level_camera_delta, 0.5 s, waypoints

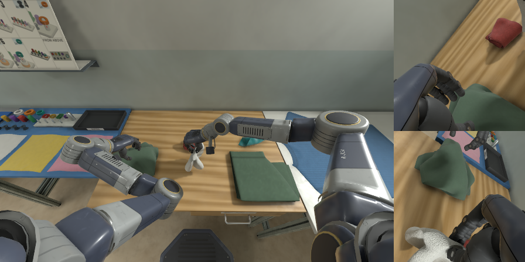R -24 571 372, -4 100 2, -97 -5 25, 4, tips 14 26 124, 21 44 123, 6 46 125, -12 47 121, -28 49 109. L -290 552 347, 3 100 8, -43 8 -90, 40, tips 15 -19 124, 21 -74 126, 4 -74 125, -13 -75 122, -27 -77 109. Base. Head 0 49. Camera 846, 0 75 66, 100 0 0

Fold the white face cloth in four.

R529497520502533502496t505535487i498484491m499492495r500500500l500500500 L500500500t500500500i500500500m500500500r500500500l500500500 B500500500 E500500
